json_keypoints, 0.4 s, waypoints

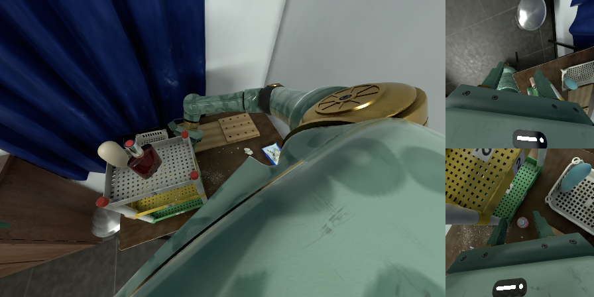R 442 -190 145, -14 56 -82, 97 24 0, 54. L 512 328 279, 8 -4 -100, 48 -87 7, 63. Base. Head -47 57. Camera 86 -52 703, 37 -40 -84, -74 -68 0
{"right": {"points": [458.5, -257.6, 243.2, 406.2, -199.2, 145.1, 478.3, -181.7, 145.1]}, "left": {"points": [502.3, 332.8, 398.1, 532.1, 292.0, 281.6, 492.0, 364.8, 275.6]}, "base": [0.0, 0.0, 0.000], "head": [-0.828, 0.990]}

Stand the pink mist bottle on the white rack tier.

{"right": {"points": [456.7, -254.1, 152.6, 404.5, -195.8, 54.4, 476.6, -178.4, 54.5]}, "left": {"points": [502.3, 332.9, 397.9, 532.2, 292.0, 281.4, 492.0, 364.8, 275.4]}, "base": [0.1, 0.1, 0.000]}
